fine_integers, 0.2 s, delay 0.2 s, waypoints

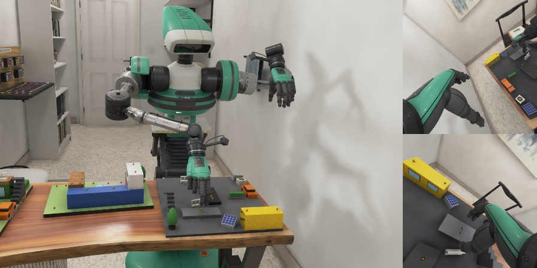R 594 -1 833, -3 2 -100, 100 -4 -3, 63, tips 15 8 124, 24 86 125, 7 86 126, -10 40 66, -22 39 60. L 361 328 1126, 0 -1 -100, -100 1 0, 96, tips 15 12 123, 21 -106 124, 4 -106 125, -13 -107 122, -28 -104 102. Base. Camera 1654 -231 1336, -95 19 -25, 19 98 5
59368,-106,83321,-22368,-21585,124,6289,1509,772,12445,2391,8564,12545,668,8557,12559,-974,4033,6569,-2173,3949,5962,36057,32829,112554,22085,-22313,94,9600,1504,1199,12308,2111,-10566,12423,402,-10620,12530,-1255,-10690,12154,-2815,-10437,10222,0,0,0

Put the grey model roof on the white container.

59857,917,80313,-22000,-21986,4,6321,1517,703,12445,2389,8582,12545,665,8574,12561,-973,4031,6505,-2160,3950,5972,36043,32817,112550,22193,-22216,-3,9600,1503,1199,12309,2111,-10566,12423,402,-10620,12530,-1256,-10690,12154,-2816,-10437,10222,-30,36,4
